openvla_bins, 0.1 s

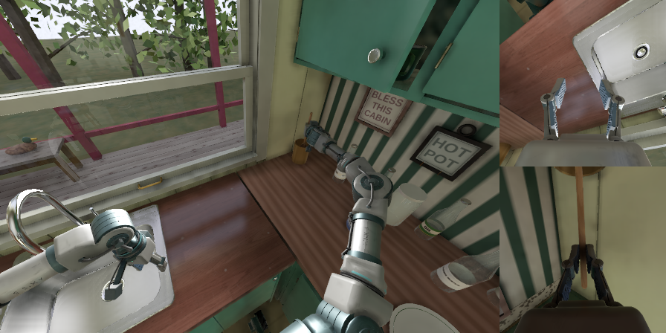R 319 -220 947, 15 -45 88, -99 -9 12, 10. L -295 298 527, 0 74 67, -100 -2 3, 59. Base. Camera 751, 0 -74 -67

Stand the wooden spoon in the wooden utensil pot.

128 138 135 129 128 128 0 128 128 128 128 128 128 157 128 128 128
